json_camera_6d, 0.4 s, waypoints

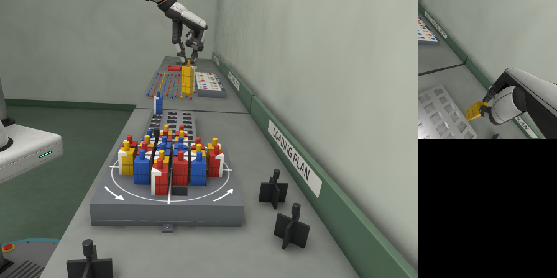R -71 -290 1058, -1 90 43, 90 -18 40, 0, tips 22 50 176, 23 79 178, 9 63 89, -14 60 80, -31 59 73. Camera 443, 7 -92 -37
{"arm": {"position": [-0.071, -0.290, 1.058], "rotation": [-0.434, -0.395, 0.810, 0.901, -0.177, 0.396], "gripper": 0.000, "thumb": [0.022, 0.050, 0.176], "index": [0.023, 0.079, 0.178], "middle": [0.009, 0.063, 0.089], "ring": [-0.014, 0.060, 0.080], "little": [-0.031, 0.059, 0.073]}}

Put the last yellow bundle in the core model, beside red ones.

{"arm": {"position": [-0.064, -0.237, 0.915], "rotation": [-0.114, -0.392, 0.913, 0.993, -0.037, 0.108], "gripper": 0.000, "thumb": [0.023, 0.064, 0.172], "index": [0.026, 0.065, 0.173], "middle": [0.009, 0.063, 0.089], "ring": [-0.014, 0.060, 0.080], "little": [-0.030, 0.059, 0.073]}}
